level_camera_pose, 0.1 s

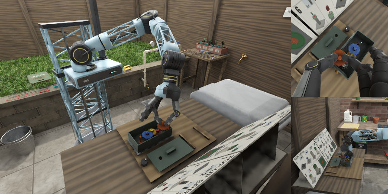R 72 449 521, -17 87 -47, -94 1 35, 8, tips 0 -16 176, 30 96 176, 0 15 178, -30 99 175. Camera 1434, -1 52 85, 100 3 0
R518612380483587453406501535008t500500500i500500500m500500500r500500500

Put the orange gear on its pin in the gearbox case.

R504612376487586451403500526000t500511496m500483492
